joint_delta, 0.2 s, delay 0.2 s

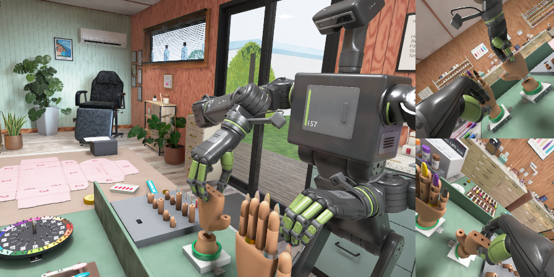R joints 76 12 -74 95 40 -96 75, 527 20 981, 0 0 -100, 100 -4 0, 20, tips 15 29 124, 23 64 125, 5 64 125, -10 43 56, -22 42 51. L joints 37 68 -72 135 -29 -49 93, 451 177 940, 63 -19 -75, -72 21 -66, 8, tips 15 -36 124, 21 -58 125, 4 -58 125, -12 -58 122, -28 -60 109. Torso joints 424. Camera 858 461 1218, -57 -80 -21, -82 57 6

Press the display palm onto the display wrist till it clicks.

R498505494502500512498485t503532487i498484494m500484493r500500500l501499501 L499500500499499500501499t500500500i500500500m500500501
